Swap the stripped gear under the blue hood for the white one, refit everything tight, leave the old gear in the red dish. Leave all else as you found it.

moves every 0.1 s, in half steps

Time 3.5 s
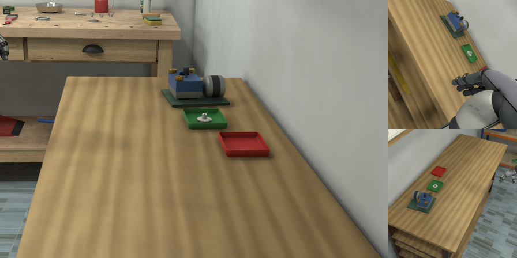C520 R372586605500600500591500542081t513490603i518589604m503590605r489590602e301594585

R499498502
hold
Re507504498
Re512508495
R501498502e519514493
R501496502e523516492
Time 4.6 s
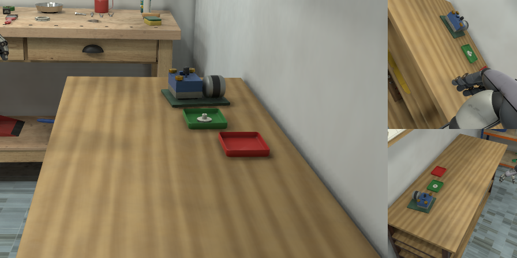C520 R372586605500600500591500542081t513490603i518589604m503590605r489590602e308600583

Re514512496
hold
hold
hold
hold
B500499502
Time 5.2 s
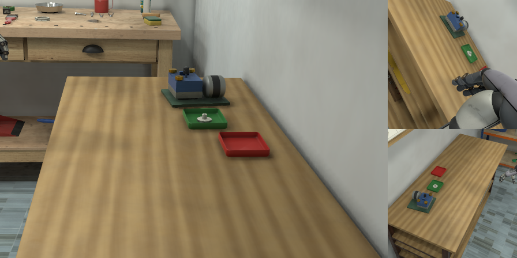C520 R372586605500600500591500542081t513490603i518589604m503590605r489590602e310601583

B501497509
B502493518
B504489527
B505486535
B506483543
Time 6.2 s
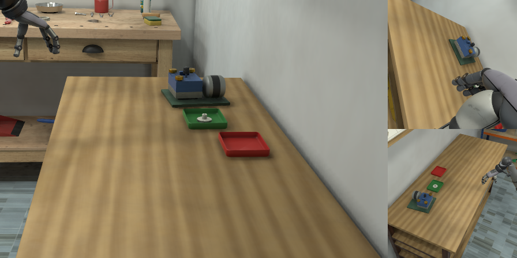C520 R402586628500600500575500566081t513490603i518589604m503590605r489590602e348601588

B512469579
B512468581
B513468583
B513468584
B513467585
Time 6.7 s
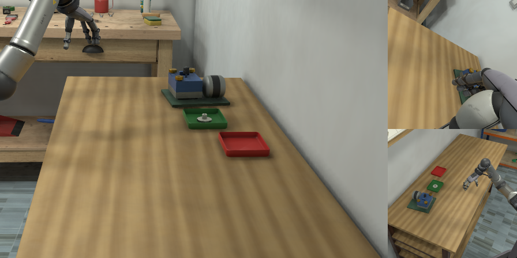C520 R424586659500600500552500586081t513490603i518589604m503590605r489590602e385601605

B512468584
B512469581
B512470578
B511471574
B510473569
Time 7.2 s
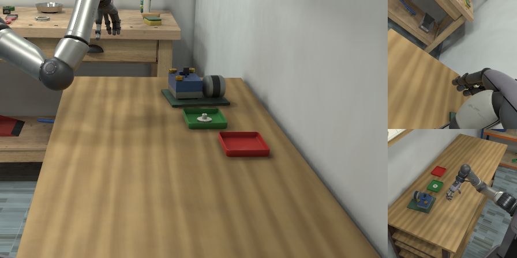C520 R436586695500600500525500597081t513490603i518589604m503590605r489590602e414601632

B509475563
B508478557
B507480551
B506483543
B504487534
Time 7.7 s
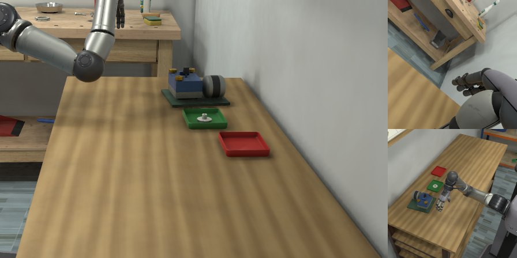C520 R437586721500600500505500600081t513490603i518589604m503590605r489590602e429601655

B503490525
B502493517
B501497508
hold
hold
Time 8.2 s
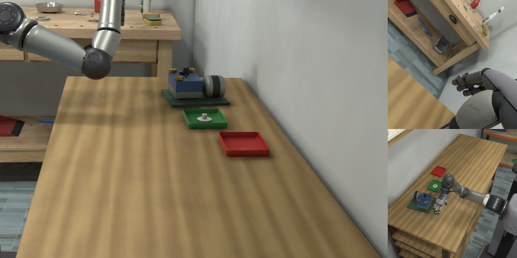C520 R437586728500600500499500600081t513490603i518589604m503590605r489590602e432601661

hold
hold
hold
Rm500497500
Ri498500500m500480498r500487501
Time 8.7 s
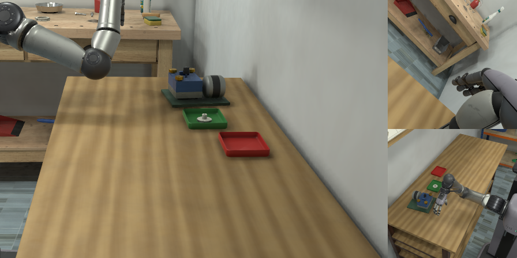C520 R437586728500600500499500600081t513490603i518589604m503589605r489590602e432601661

Ri496500500m501457483r500463494
Ri496500500m502453463r502447471
Ri497500500m501470463r502459456
Rm501489477r502483463
Rr501496482
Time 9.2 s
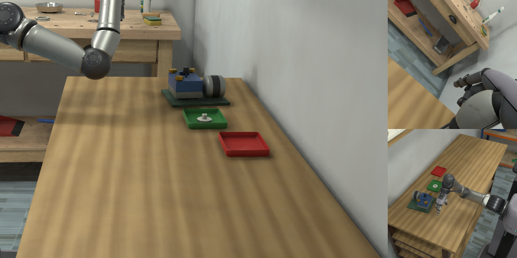C520 R437586727500600500499500600061t513490603i513589604m505538567r491534563e432601661

Rm500499495r500499494
Rr500500496
R495498503
R492500506498496499500
R486502512496490501500
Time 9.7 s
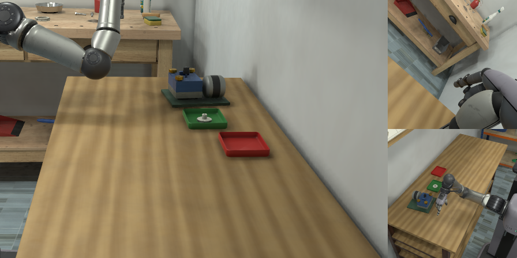C520 R436586728500600500499500600061t513489603i513589604m505537562r491534555e432601661

R478502518493482502500
R469504526491474502500
R461506532489468503500e512478531
R453508538486462504500e512476535
R446508540484458504500e513472539
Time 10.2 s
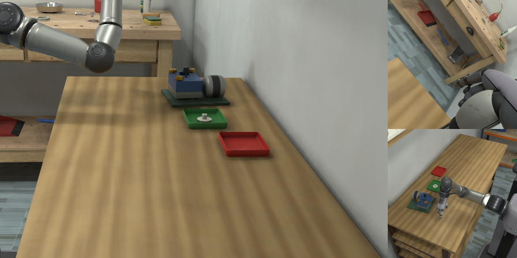C520 R430587733499600492479507597061t513489603i513589604m505537562r491534555e434597666

R440510540482454505500e514460544
R434514539477450506500e513454546
R431516536475446507500e511450547
R430516531470446508500e509442555
R432518525468446509500
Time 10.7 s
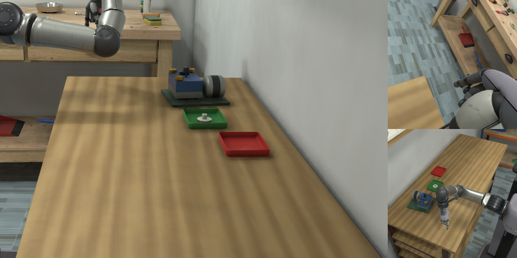C520 R416590741500597475443521580061t513489603i513589604m505537562r491534555e437587676

R436518518465450512500
R442518514463454512500
R449516510461460513500e489422551
R458514506459466513500e485416550
R470508503461474513500e479408544
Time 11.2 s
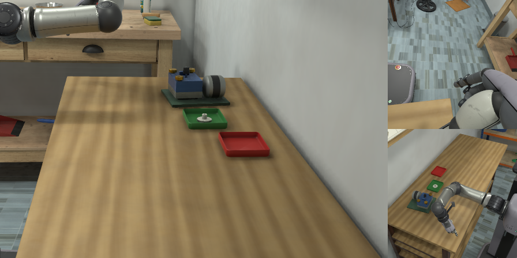C520 R405594744505586448418533547061t513489603i513589604m505537562r491534555e436570688

R483504501463484512500e472406538
R496498501466496511500e464400531
R510490503470506510500e456402527
R524480505477516506500e451402519
R538470507487524502500e444404512
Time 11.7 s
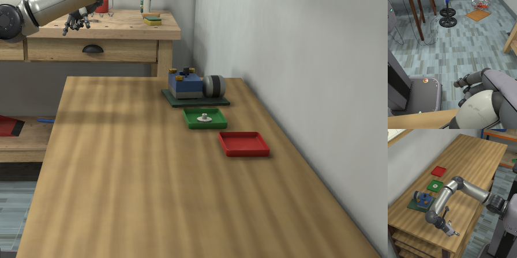C520 R404593744499570429414535536061t513489603i513589604m505537562r491534555e428549695

R550462509496532499500e438404504
R559468505504538495500e437412502
R565492501508540488500e436426504
R571526488506542481500e441440509
R579552474504544474500e443454514
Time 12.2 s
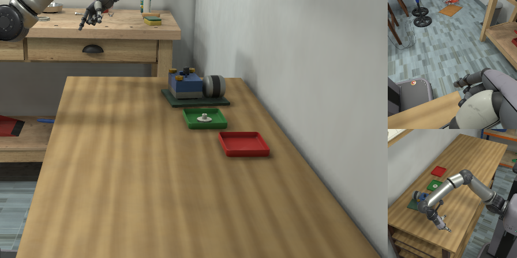C520 R416589744483571432428539558061t513489603i513589604m505537562r491534555e415530697

R591558461503546468500e447460517
R603550448506544460500e447464517
R611530435508544454500e445466517
R616512426511544451500e445470515
R613498421511548455500e454478513
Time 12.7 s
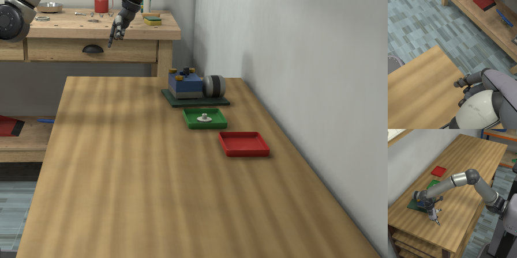C520 R439599733483579442466551579061t513489603i513589604m505537562r491534555e403522700

R605494423515556463500e471490514
R597496429522564475500e492500514
R588498437528568483500e507510512
R584496442529568486500e516514511
R582490443528564483500e519516508
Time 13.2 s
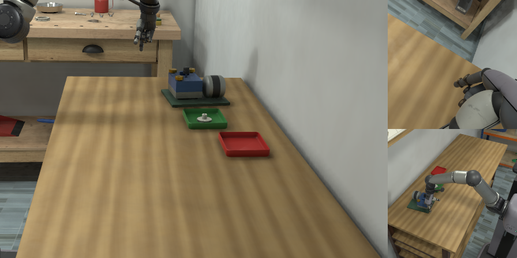C520 R460599718476591465516539591061t513489603i513589604m505537562r491534555e401522703

R580482443527558481500e519516508
R578476442523552478500e517514507
R574472441520548475500e515514507
R568468441518542474500e513512506
R558466445514536475500e511510503
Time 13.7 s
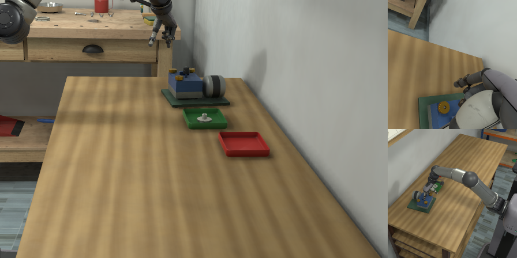C520 R478594706484598491556517581061t513489603i513589604m505537562r491534555e405525704

R551466449511532478500e510508503
R542468456508526480500e508508502
R532472462508522481500e507506504
R524476470505516485500e505506504
R515482479503510490500e504504501
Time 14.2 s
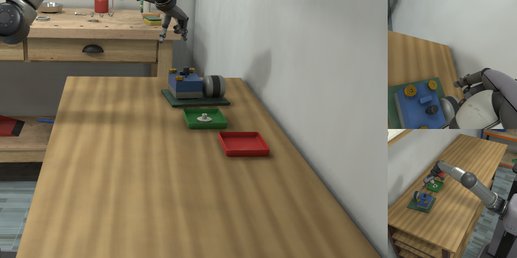C520 R487588696498600499573502569061t513489603i513589604m505537562r491534555e406527705

R507488490502506494500e504504499
hold
hold
R498498499
hold
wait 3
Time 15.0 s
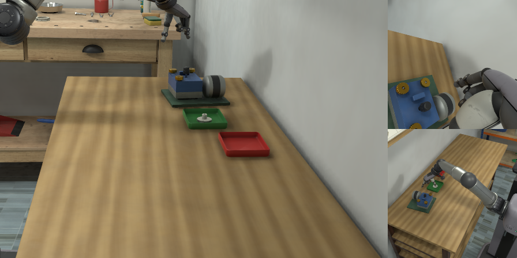C520 R489587695500600500574500567061t513489603i513589604m505537562r491534555e406527705

R495498503
hold
hold
hold
hold
B501493501
